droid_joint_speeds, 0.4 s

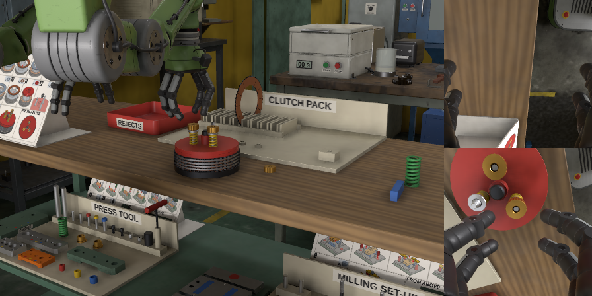R joints -19 5 66 40 122 146 -20, 538 -38 1033, -1 0 -100, -94 33 1, 47, tips 18 -32 147, 18 31 147, -18 31 147, -18 -32 146. L joints 3 -26 86 56 67 -156 64, 463 220 1037, 0 -1 -100, -100 -1 0, 126, tips 18 74 147, 18 -74 147, -18 -74 147, -18 74 147. Torso joints 808. Base. Camera -451 -799 1302, 80 54 -28, 56 -83 -2

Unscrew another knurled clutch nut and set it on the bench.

[0.01, 0.01, -0.13, 0.07, 0.08, -0.10, 0.07, 0.76, 0.000, 0.027, 0.000, 0.000, -0.029, -0.001, 0.000, -0.027, 0.000, 0.000, 0.024, 0.000, 0.00, 0.00, 0.00, 0.00, 0.00, 0.00, 0.00, 0.00, 0.000, 0.000, 0.000, 0.000, 0.000, 0.000, 0.000, 0.000, 0.000, 0.000, 0.000, 0.000, 0.000, 0.000, 0.000, 0.000]
